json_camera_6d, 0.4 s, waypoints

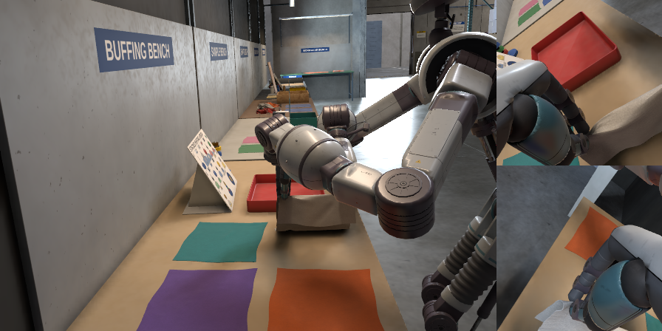R 309 83 1390, 5 97 24, -9 24 -97, 0, tips 21 51 152, 29 67 154, 6 66 153. L 115 90 1407, 5 97 25, -10 26 -96, 0, tips 22 -51 151, 30 -70 154, 6 -68 152. Base. Camera 586, -5 -97 -24
{"right": {"position": [0.309, 0.083, 1.390], "rotation": [0.994, -0.027, -0.104, -0.095, 0.244, -0.965], "gripper": 0.000, "thumb": [0.021, 0.051, 0.152], "index": [0.029, 0.067, 0.154], "middle": [0.006, 0.066, 0.153]}, "left": {"position": [0.115, 0.090, 1.407], "rotation": [0.994, -0.024, -0.108, -0.099, 0.256, -0.962], "gripper": 0.000, "thumb": [0.022, -0.051, 0.151], "index": [0.030, -0.070, 0.154], "middle": [0.006, -0.068, 0.152]}, "base": [0.000, 0.000, 0.000]}

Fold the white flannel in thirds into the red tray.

{"right": {"position": [0.307, 0.052, 1.387], "rotation": [0.994, -0.028, -0.104, -0.094, 0.249, -0.964], "gripper": 0.000, "thumb": [0.023, 0.064, 0.147], "index": [0.029, 0.056, 0.150], "middle": [0.006, 0.064, 0.152]}, "left": {"position": [0.114, 0.059, 1.405], "rotation": [0.994, -0.020, -0.109, -0.100, 0.258, -0.961], "gripper": 0.000, "thumb": [0.024, -0.062, 0.147], "index": [0.029, -0.061, 0.150], "middle": [0.006, -0.066, 0.152]}, "base": [0.000, -0.001, 0.000]}
